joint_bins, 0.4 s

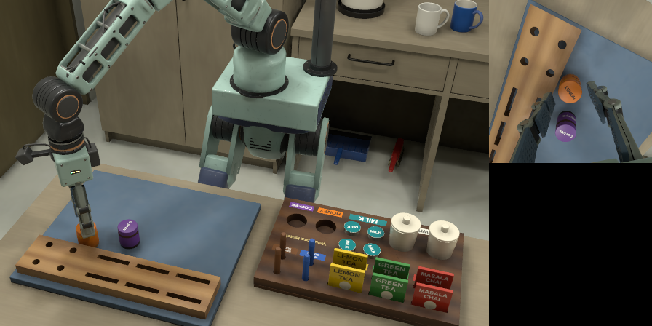R joints 16 42 -10 82 9 57 21, 562 -220 91, 0 1 -100, -77 -64 -1, 58. Torso joints 338. Base. Camera 1372 365 965, -76 -23 -61, -29 96 0

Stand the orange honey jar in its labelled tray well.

129 134 129 130 129 120 127 107 128 128 128 128
